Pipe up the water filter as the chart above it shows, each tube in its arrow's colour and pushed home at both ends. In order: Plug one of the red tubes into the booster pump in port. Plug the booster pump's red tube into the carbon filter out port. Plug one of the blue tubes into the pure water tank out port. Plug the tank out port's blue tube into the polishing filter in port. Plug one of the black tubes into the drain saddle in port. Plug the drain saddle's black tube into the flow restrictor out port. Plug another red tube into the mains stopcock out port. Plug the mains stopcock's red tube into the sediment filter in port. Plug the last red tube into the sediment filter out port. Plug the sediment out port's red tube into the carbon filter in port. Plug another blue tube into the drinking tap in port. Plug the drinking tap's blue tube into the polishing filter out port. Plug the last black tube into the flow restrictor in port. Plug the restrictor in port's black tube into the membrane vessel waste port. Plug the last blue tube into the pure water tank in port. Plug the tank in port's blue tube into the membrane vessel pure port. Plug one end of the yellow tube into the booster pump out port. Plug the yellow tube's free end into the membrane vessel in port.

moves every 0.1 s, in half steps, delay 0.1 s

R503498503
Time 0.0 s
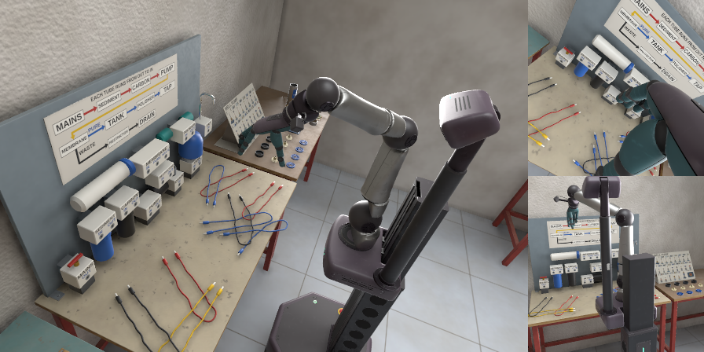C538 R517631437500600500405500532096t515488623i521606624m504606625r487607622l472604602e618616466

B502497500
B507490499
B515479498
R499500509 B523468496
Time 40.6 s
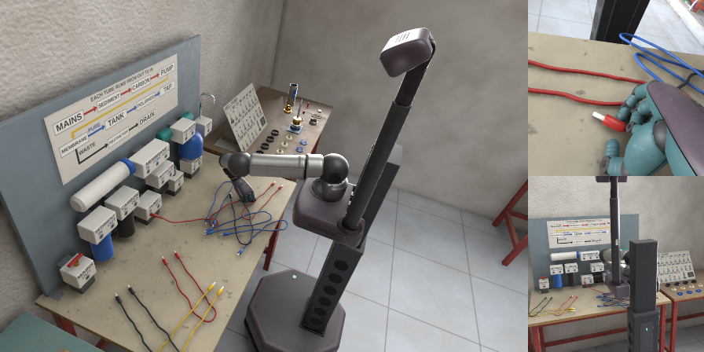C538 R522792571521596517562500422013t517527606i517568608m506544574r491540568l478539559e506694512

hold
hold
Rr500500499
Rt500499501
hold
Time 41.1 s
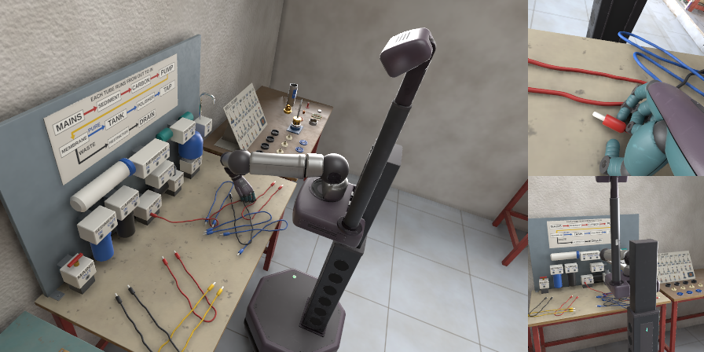C538 R522792571520597516562500421013t517527606i517567608m507544574r490540567l478539559e506693512

Rt500505500i500495500
R502502499500498500500
hold
Ri500501500
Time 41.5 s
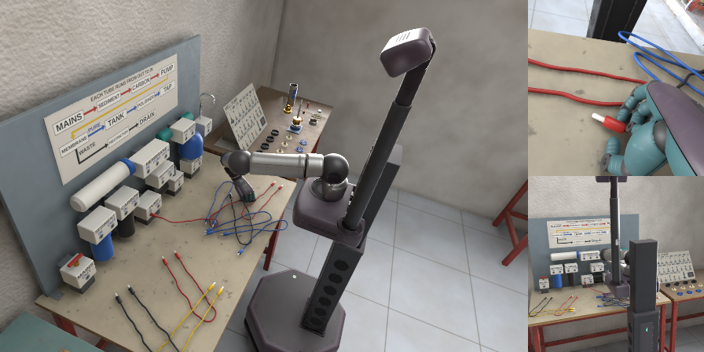C538 R522792571520597516562500422008t517531606i518564608m507543574r490540567l478539559e506693512

R503502501500498500500
Rt500501500
R503502501500498500500t500502500
R502502499500498500500t500503500
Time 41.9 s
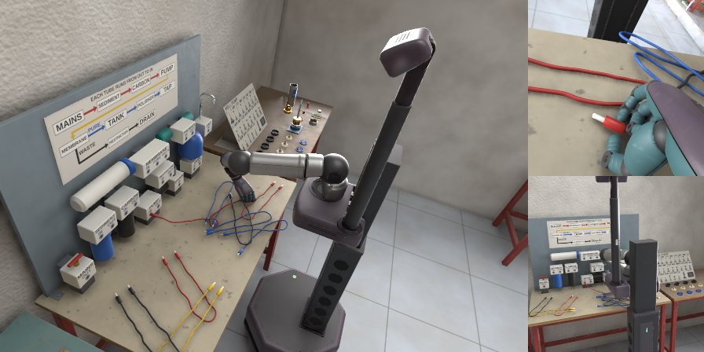C538 R522792571520597516563500422006t518533606i518565607m507543574r490540567l478539559e506693512

R502502499500496500500
hold
hold
Rt500501501
R503502501500498500500t500503498i501494498m499500500r500500499
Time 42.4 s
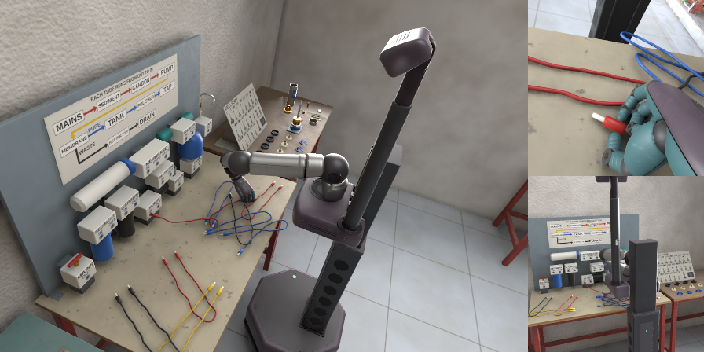C538 R522793571520597516564500423004t518534606i518565607m507543574r490540566l478539559e506693511

Rt502516490i504482490m500500497r500500497l501500498
Rt504527481i506473481
Rt504527480i506474480m500500497r500500497l501500497
R503498501t503523485i505478485m500500497r500500497
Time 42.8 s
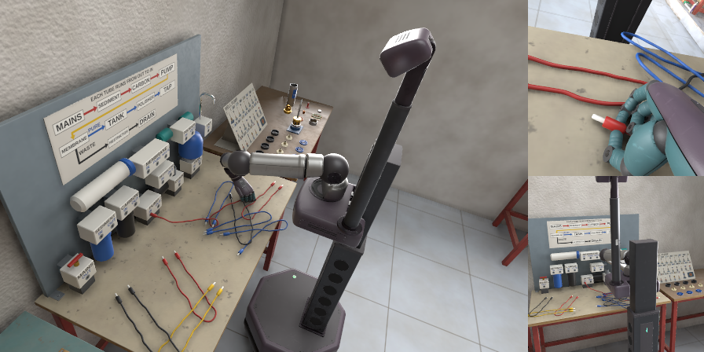C538 R522793571520597516564500423000t518538603i519559605m507544571r490540564l479539558e506694511

Rt503519489i504481489m500500497r500500497l501500498
Rt502515492i503484492m500500497r500500497l500500498
R502498499t501512494i502486493m500500497r500500497l500500498
R502494499500504500500m500500497l500500498
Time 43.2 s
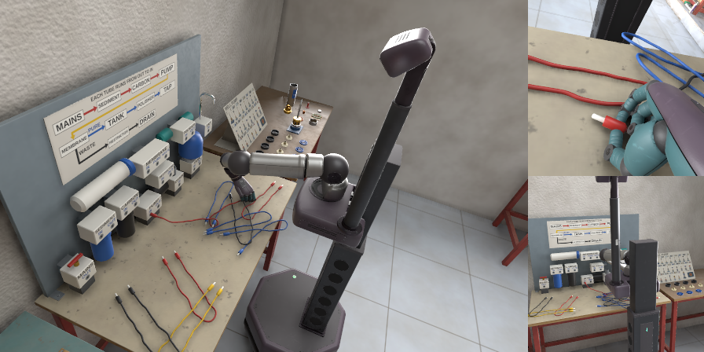C538 R522793571520597516564500423000t518538604i519560606m507544568r490540561l479540555e506694511

R500486500500506500500t502513493m500500497r500501497l500501498
R500470500500508500500t503513493i493490495m500500497l500501498
R504454498t502511495i496493498m500501498r500501498l500501498
R532446483502508499500i497492497r500501498
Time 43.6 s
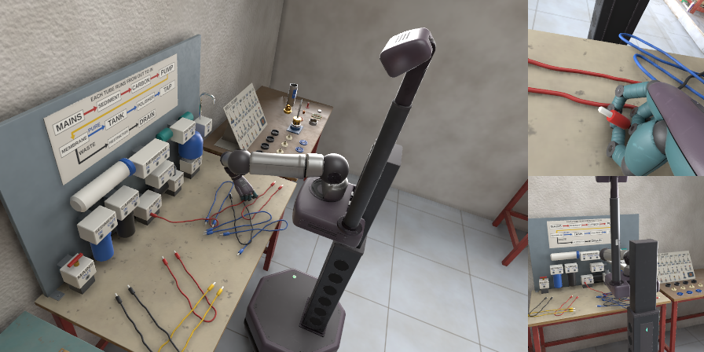C538 R522790571520597516562500422000t517544603i522553604m507544564r490541558l478540552e505691511

R560442463502514499500t501494503i498498503m500499511r500499509l501498508
R576442441504532498500i498498502
R570440423506552499500i499497501l500499507
R552442417506570499500t501498501i501495499
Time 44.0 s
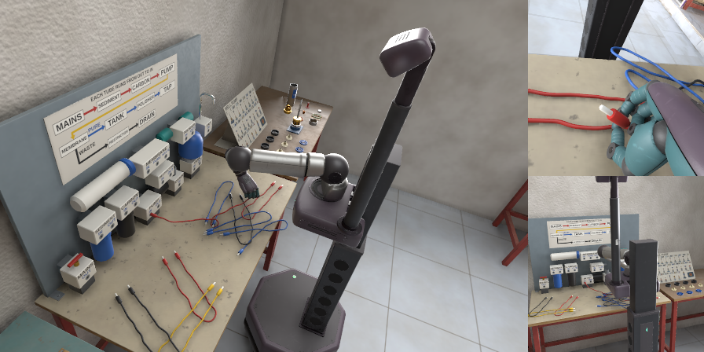C538 R530782565522596515554501416000t517539606i519553608m507543572r490540565l479538559e505683506

R531446415508578498500t501501500i501498499
R515460438505562497500t503516492i503486490m500501499r500501498l500501498
R507476462t505527480i506477478m500500497r500500497l501500497
R503488483499518498500t506531473i507473471m500500497l501500497
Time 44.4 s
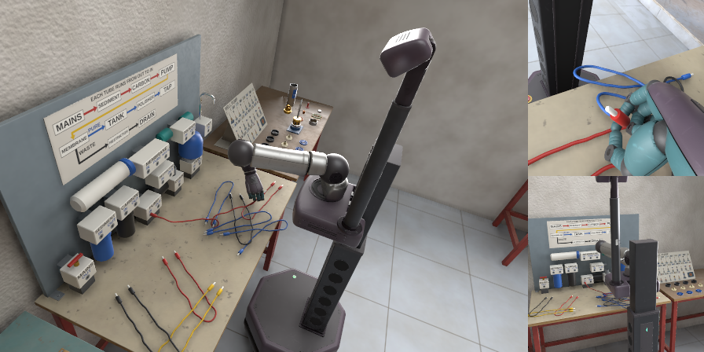C538 R535774553527596510522504402000t518541605i520550608m507543572r490540565l478539559e505675503

R502496495t506530473m500500497r500500497l501501497
R502498499i508473471m500500497r500500497l501500497
Rt507529472i508472470m500500497r500500497l500500498
Rt507529472i508471470m500500497r500500497l500500498
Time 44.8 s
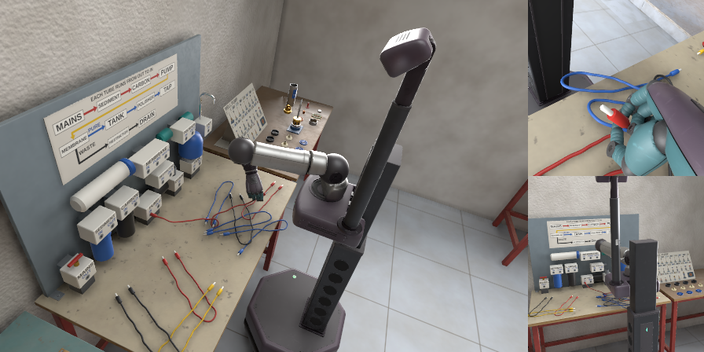C538 R535773552528596508517504401000t517543606i519551608m507543568r490540561l479540555e505674503

Rm500500497r500500497l500500498
Rm500500497l500501498
Rm500501498r500501498l500501498
Ri508470469m500501498
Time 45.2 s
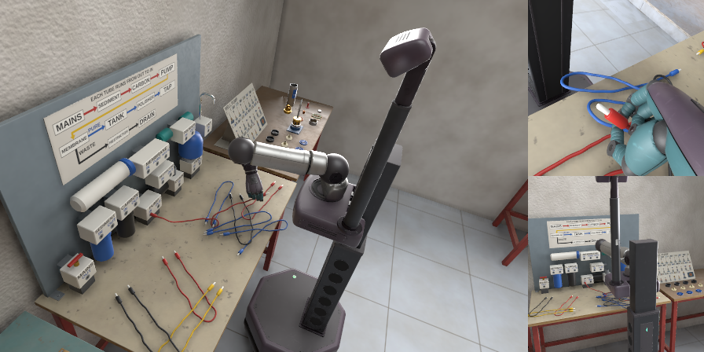C538 R535773552528596508517504401000t517544606i519552608m507543564r491540558l479540553e505674503

R499488494r499501499l500501499
R496470482m500501499r499501499l500501499
R486454456501502497500
R474446424500502496500r500501499
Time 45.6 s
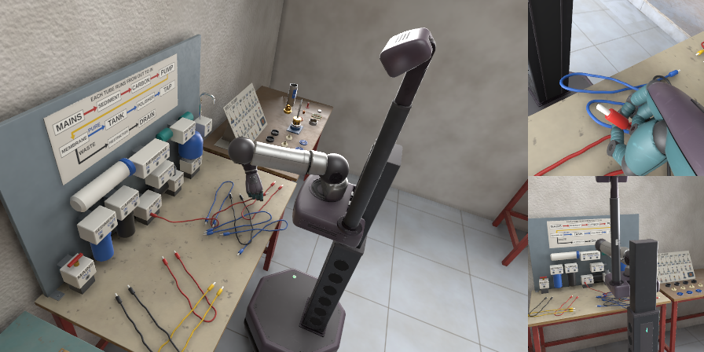C538 R534771551528596508517504401000t517544606i519552608m507545563r490541557l478541551e506672501

R461450397500504491500r500501499
R455460380500504491500
R451472371499504489500r500501499e529468392
R452482368498504490500
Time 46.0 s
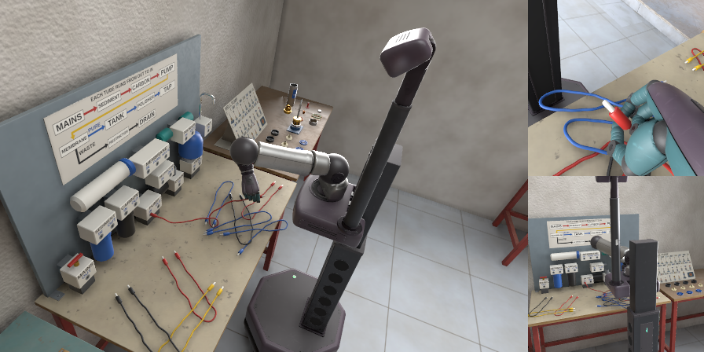C538 R529764536532594508515504401000t517544606i519552608m507545563r490542556l478542551e509664486

R451490366498504490500
R451496366498504492500t503517487i504481486m500500501r500500501l500500501
R451502366498504492500m500499502r500500502
R449506367498504492500t503516488i504483487m500499503l501499502
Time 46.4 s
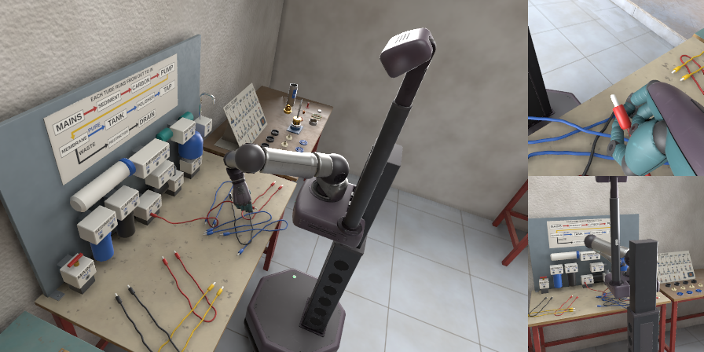C538 R521763516537593507513503401000t517543606i519552608m507545563r490543556l478542551e514661472

R449512367498504492500t504519485i505481484r500499502e532500432
R451516366498504492500t507529471i508471469m500500501r500500501
R451522366498504492500t507529472m500501499r500500499l500501499
R452528368498504492500m500501498
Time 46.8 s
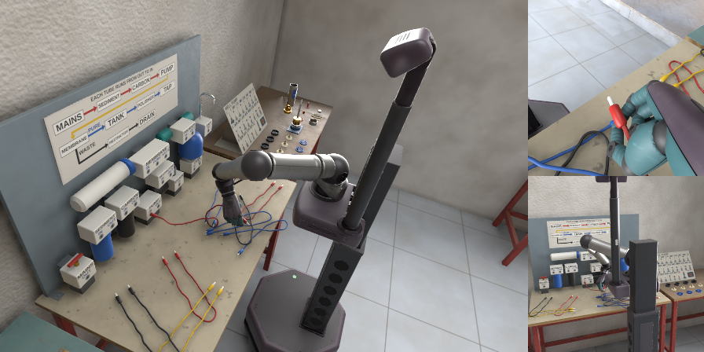C538 R513764495541591506512502401000t517543606i519552608m507544565r490542558l479541553e519661462

R451536371498504492500r500501498
R452544372498504492500m500500498l500500499
R455556380498504492500
R459570389498504492500e501566478
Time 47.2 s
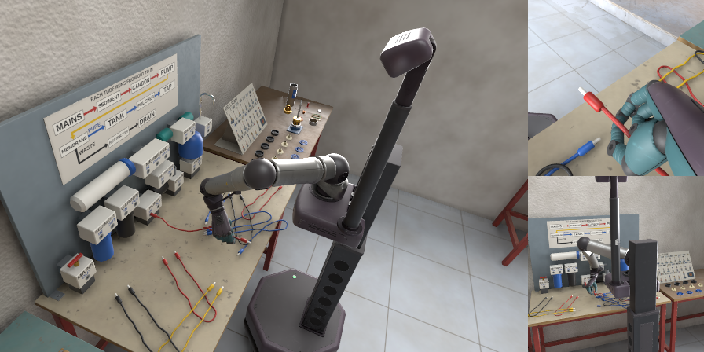C538 R506770476546589505510501400000t517544606i519552608m507545563r490543557l478542551e521665457

R470576410499504494500
R480576439r499500499
R490568465499502498500
R497562484
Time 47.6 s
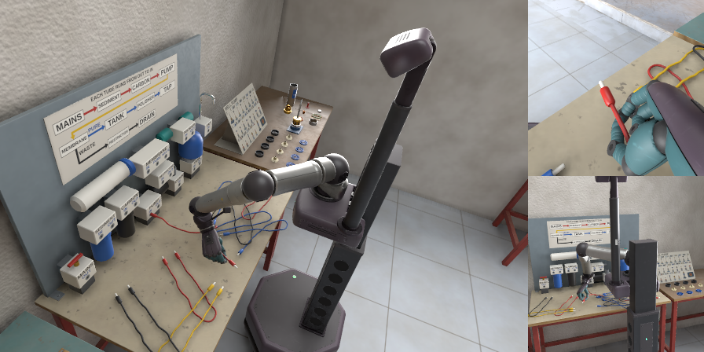C538 R501781462550587505508501400000t517544606i519552608m507545563r490543556l478542551e520675455

R500554496
R503544501
R501534502
R501522502
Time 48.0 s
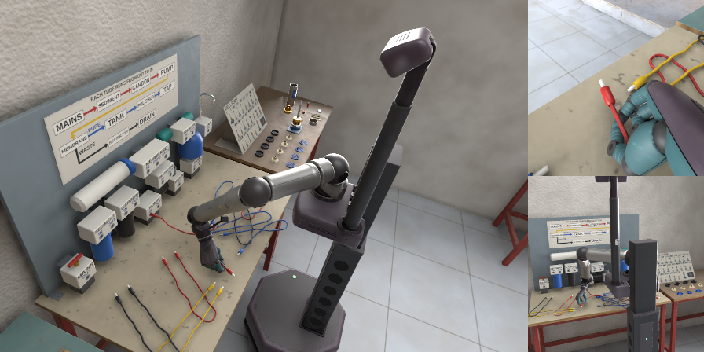C538 R500789461550587504508500400000t517544606i519552608m507545563r489543556l478542551e519681457

hold
R503506501
hold
hold
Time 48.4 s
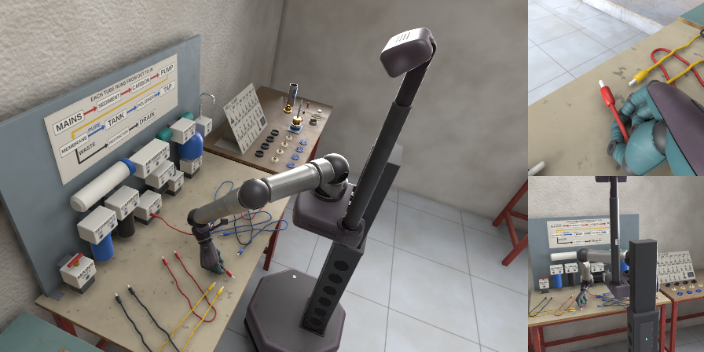C538 R500792461550587504508500400000t517544606i519552608m507545563r489543556l478542551e519683457

hold
Rt507527473i508471471
Rt504519485i505480483m500499503r500499502l500499501
R503498501500498500500t501496497i500502496m500498507r500498506l501498505
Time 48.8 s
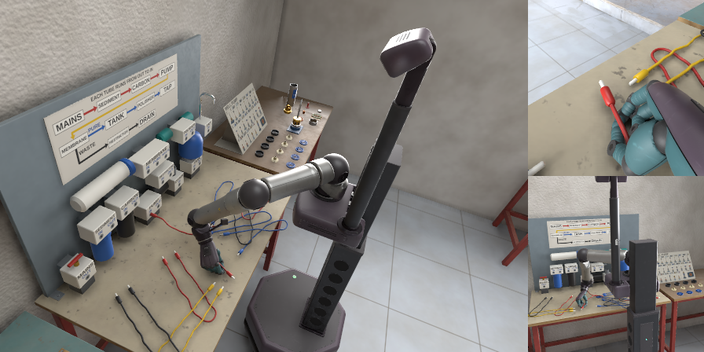C538 R500792461550587504508500400000t517544606i519552608m507545563r489543556l478542551e519683457

Rt500481501i498518500m499499507r501497507l500499506
Rt500478501i498521500r500499507l501499504
R503498501500498500500t499482504i497520501m500500503
Rt499492500m500500505r500500502l500500502
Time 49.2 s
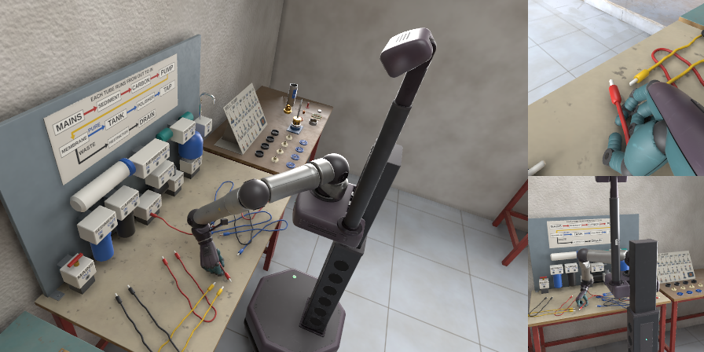C538 R500792461550587505509500400015t517526606i517569607m506543570r490540564l478540557e519683457

Ri500501500r500500502l500500502
R502494504
R501488506500502500500i500497501
R502468508500504500500l501500501
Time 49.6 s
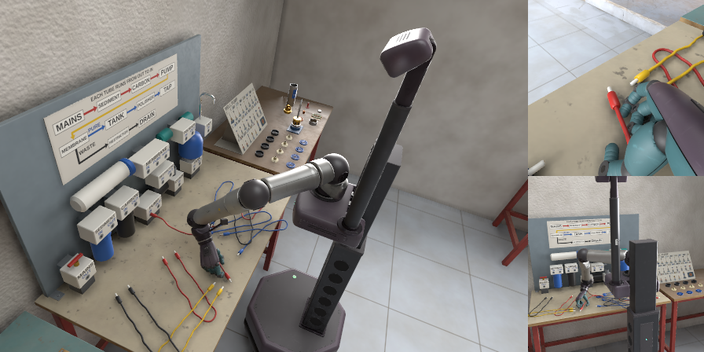C538 R500792461550587505509500400021t516522606i517573607m506543574r490540566l478540558e519683457

R501450506i500499500
R502454504
Rl500499501
R503486503
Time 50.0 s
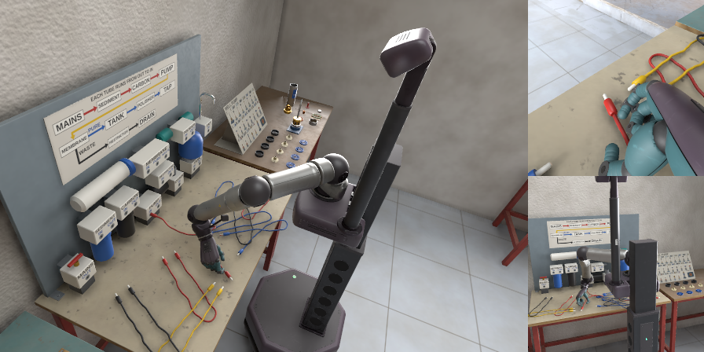C538 R500786462550587504508500400020t516522606i517572608m506543574r490540566l479540559e520678456

hold
hold
hold
hold
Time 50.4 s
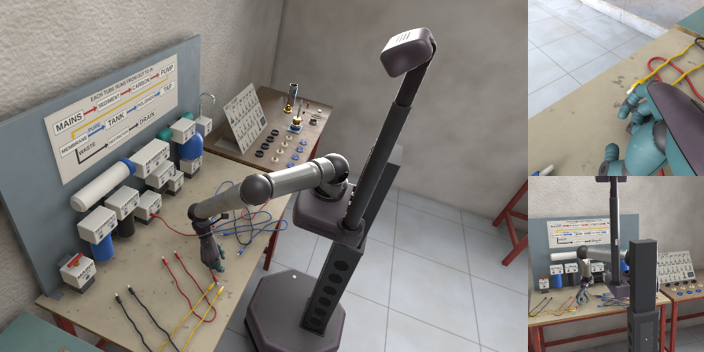C538 R500785462550587504508500400020t516522606i517572608m506543574r490540566l478539560e520677456

R500484500500510500500t501504500i500495500
R498468496500522500500
R497456495498540501500t501504500
R497452493498554501500t500503500i500498500
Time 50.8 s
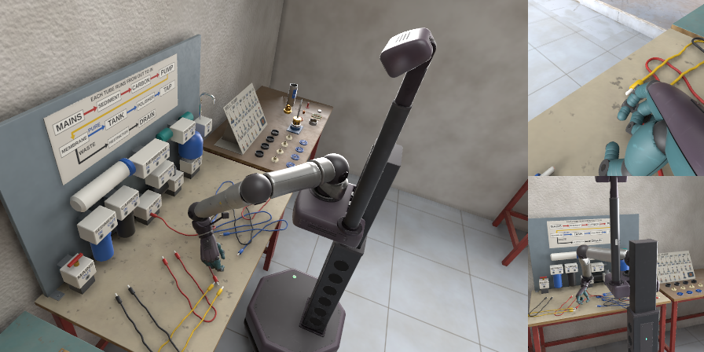C538 R500782462550586501502500400015t517525606i517568608m506543574r490540566l478539560e520674457

R496456491500566500500t500503499i501495498m500500499r500500499l500501499e509438505
R495460489500570500500t500501500i500499500m500501500r500500499e513438500
R494468487500572500500t500504499i501494498m500500499e513444500
R494474487500574500500t500499501i499502501m500500501r500500501l501500500e515448500
